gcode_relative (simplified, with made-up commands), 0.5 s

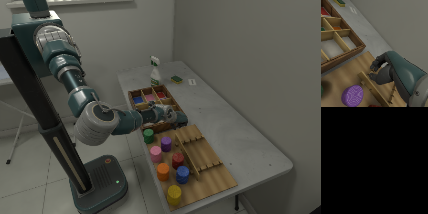R 470 -365 143, 9 4 -100, 98 17 9, 10, tips 15 34 124, 23 59 125, 6 59 125, -10 40 66, -21 39 60. Base. Camera 47 -879 815, 41 66 -63, 85 -53 0

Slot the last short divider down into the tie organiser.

G91 G1 X-15.3 Y-88.3 Z-21.8 A-1.1 B-0.6 C-18.0 S10.0
